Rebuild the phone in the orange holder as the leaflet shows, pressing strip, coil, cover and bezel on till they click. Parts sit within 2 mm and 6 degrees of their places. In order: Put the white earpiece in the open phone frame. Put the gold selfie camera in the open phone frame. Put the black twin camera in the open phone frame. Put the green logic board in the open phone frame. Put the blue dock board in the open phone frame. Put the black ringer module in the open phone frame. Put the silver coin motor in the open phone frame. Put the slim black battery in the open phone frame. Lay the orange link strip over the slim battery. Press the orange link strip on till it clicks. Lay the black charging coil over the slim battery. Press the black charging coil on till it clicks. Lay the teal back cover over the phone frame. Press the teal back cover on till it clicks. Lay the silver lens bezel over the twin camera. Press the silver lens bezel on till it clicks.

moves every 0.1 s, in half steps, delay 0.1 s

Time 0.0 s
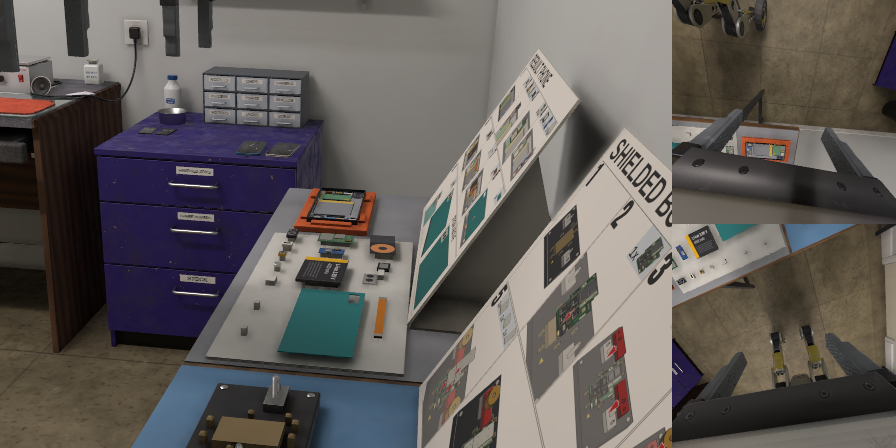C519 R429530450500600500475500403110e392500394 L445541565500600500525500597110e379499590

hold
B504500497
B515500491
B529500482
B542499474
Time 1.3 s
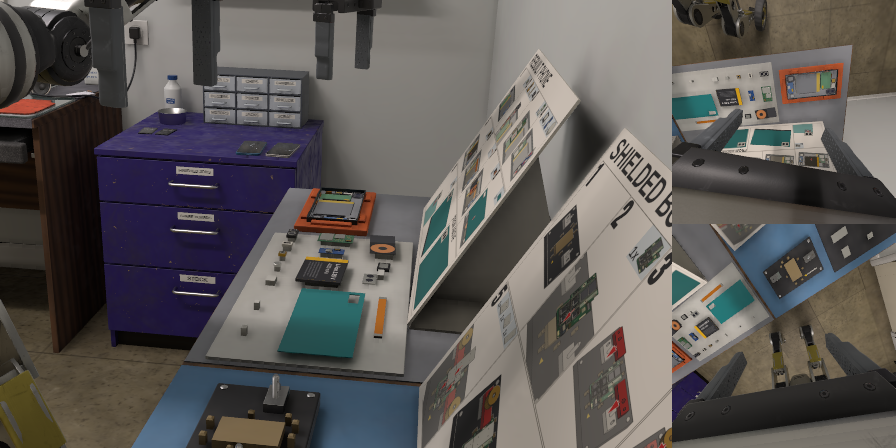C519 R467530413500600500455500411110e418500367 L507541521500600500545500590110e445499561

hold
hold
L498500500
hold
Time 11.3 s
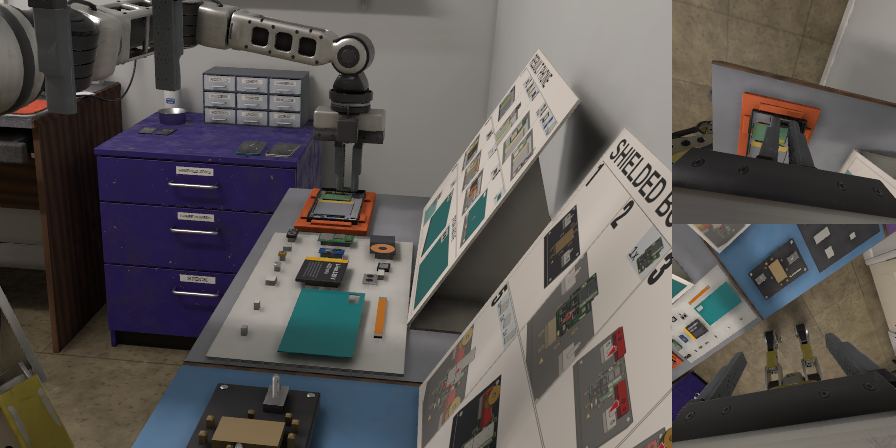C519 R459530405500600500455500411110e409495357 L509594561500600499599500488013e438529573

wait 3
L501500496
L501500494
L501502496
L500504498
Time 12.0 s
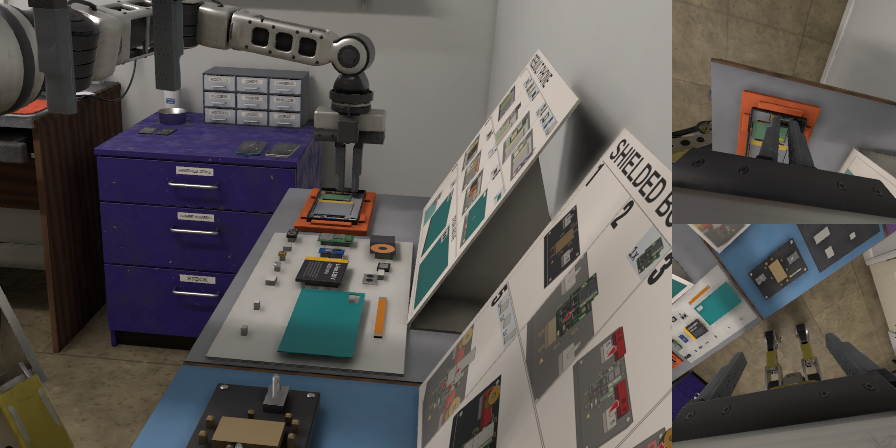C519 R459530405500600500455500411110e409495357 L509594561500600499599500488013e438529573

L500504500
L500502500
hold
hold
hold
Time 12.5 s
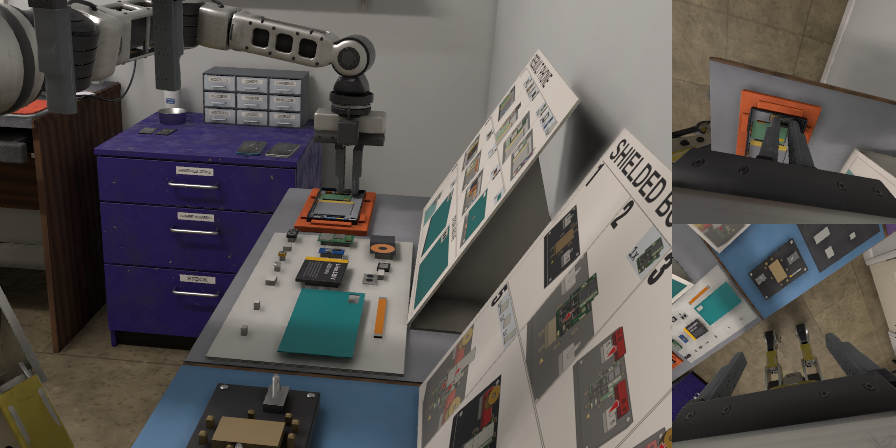C519 R459530405500600500455500411110e409495357 L509595560500600499599500488013e439529573

hold
hold
hold
L500500502
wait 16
L500500500500500500514
L500500500500500500506
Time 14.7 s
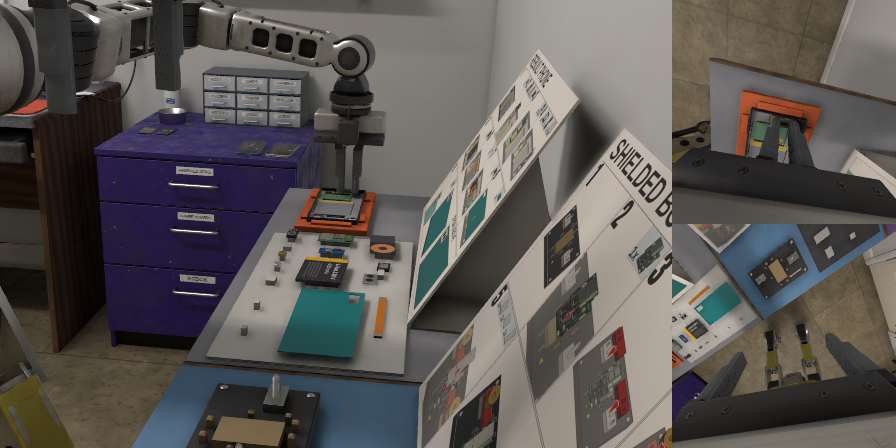C519 R459530405500600500455500411110e409495357 L509595561500600499599500488013e438529573

hold
hold
hold
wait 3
L500488498
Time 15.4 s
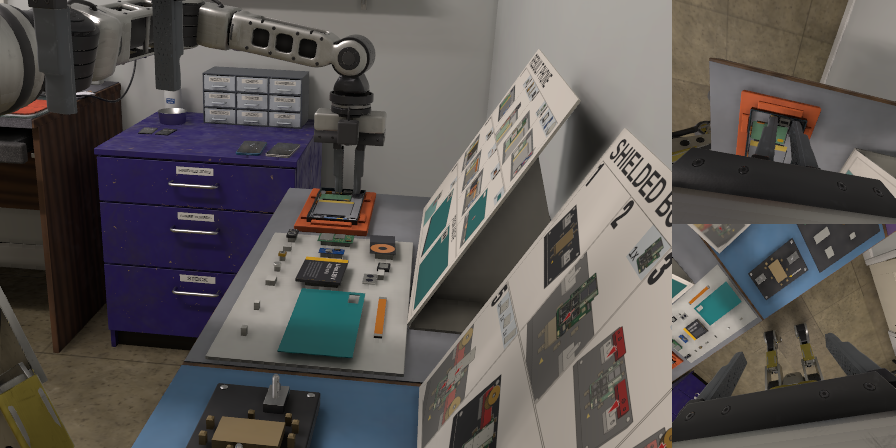C519 R459530405500600500455500411110e409495357 L509595561500600499599500488019e438529573

L497474490
L486472456
L474476419500502500500
L466486402
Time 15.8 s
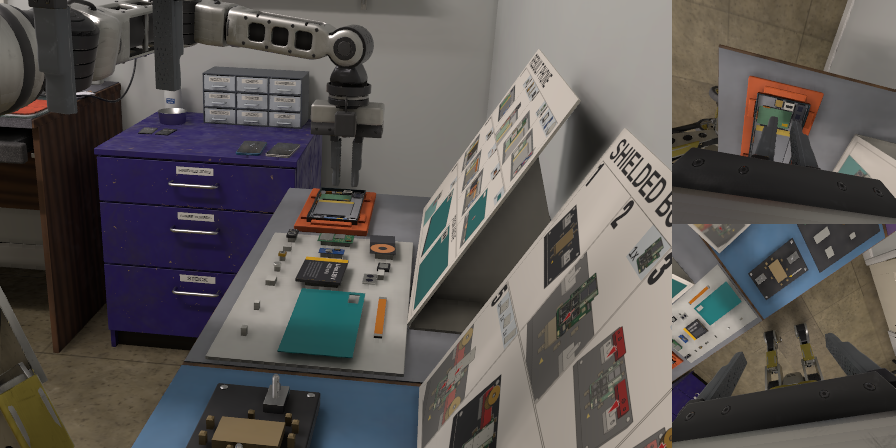C519 R459530405500600500455500411110e409495357 L507590554500600499599500488019e438529573

L465496398
L463500396
L463502394
L463502396
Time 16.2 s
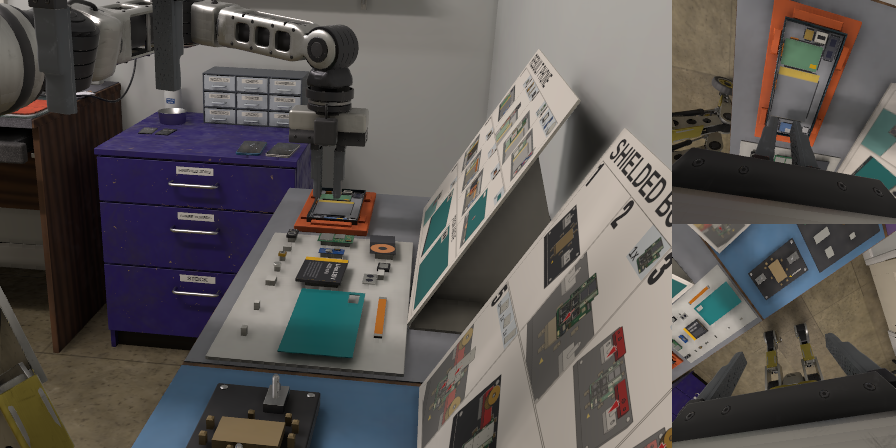C519 R459530405500600500455500411110e409495357 L500589531501600500599499487019e439529572

L465500398
L465500398500502500500
L465502398
L466512400
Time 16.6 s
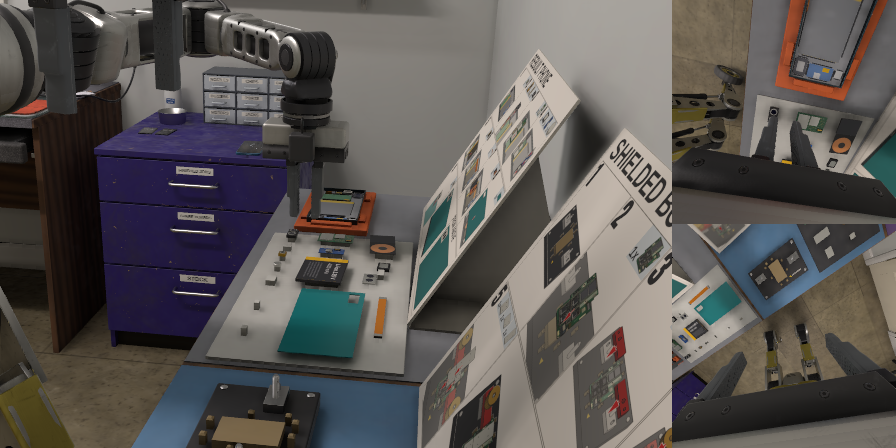C519 R459530405500600500455500411110e409495357 L492589509501600500599499486019e449532568

L469522409
L477522439e544514468
L490518469e522502483
L497510490
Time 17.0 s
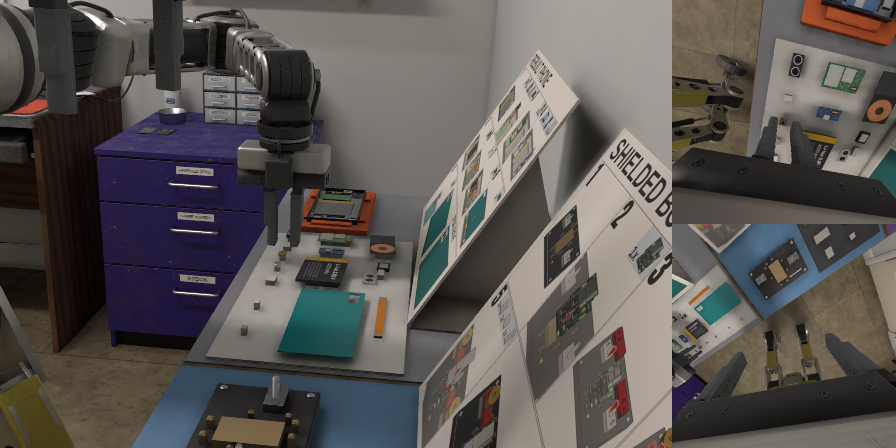C519 R459530405500600500455500411110e409495357 L487593492501600500599500486019e461537560

L500504498
hold
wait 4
L500506500500498500500
L500512500500496502500
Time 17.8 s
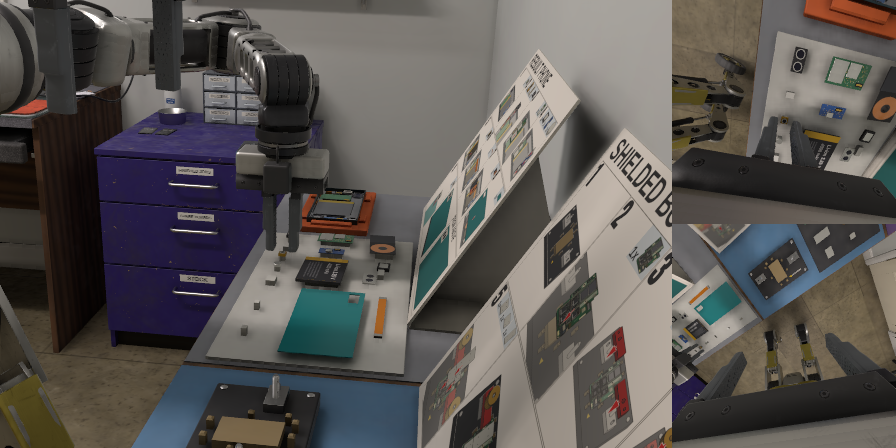C519 R459530405500600500455500411110e409495357 L486594491500600500599500486019e462537560

L500510500
hold
hold
L498500500500500500481
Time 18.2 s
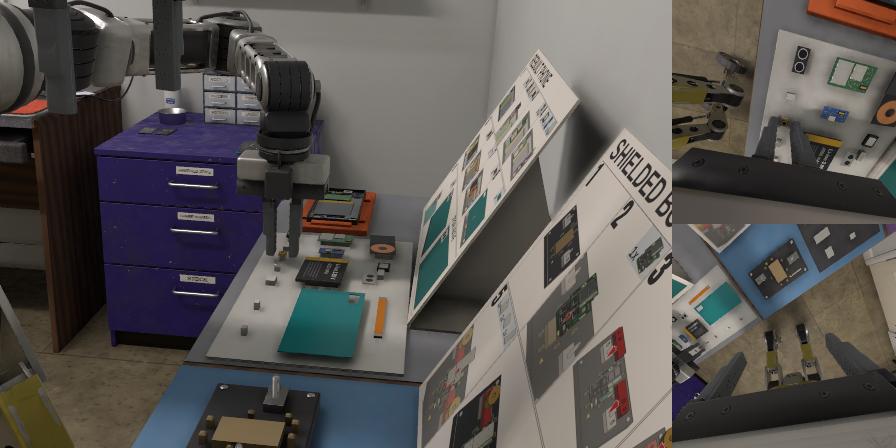C519 R459530405500600500455500411110e409495357 L486596491500600500599500488019e462537559

hold
hold
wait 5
L502486502
L503472510
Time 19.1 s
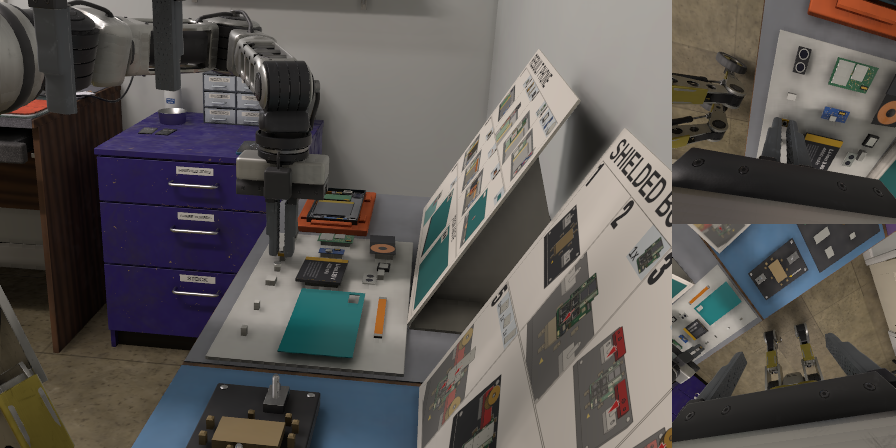C519 R459530405500600500455500411110e409495357 L486596491500600500599500488009e462537559

L512468543
L521474580
L528484599
L529496603
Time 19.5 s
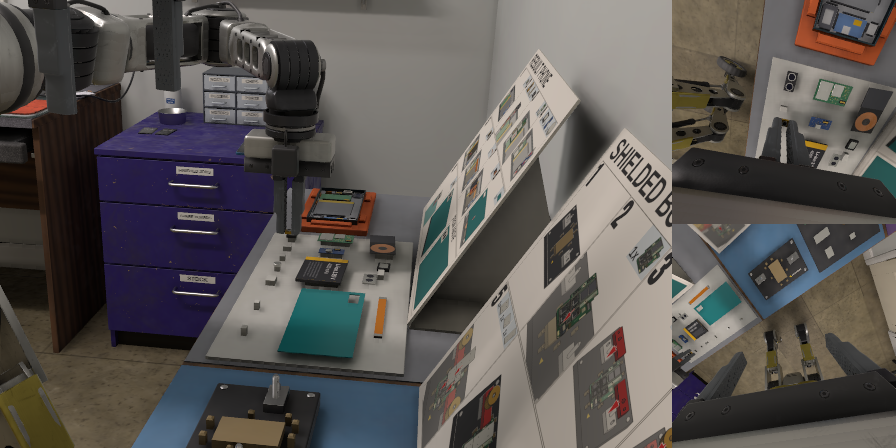C519 R459530405500600500455500411110e409495357 L489590501500600500599500488009e455534565

L531500603
L531500605500500498500e443490526
L531500605
L531502603
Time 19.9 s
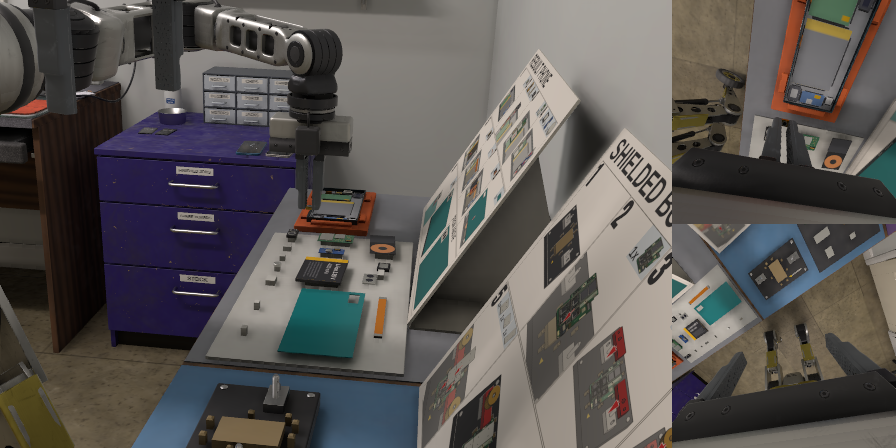C519 R459530405500600500455500411110e409495357 L495589523500600499599500488009e441530572

L529502603
L529504603
L528512601
L527520595
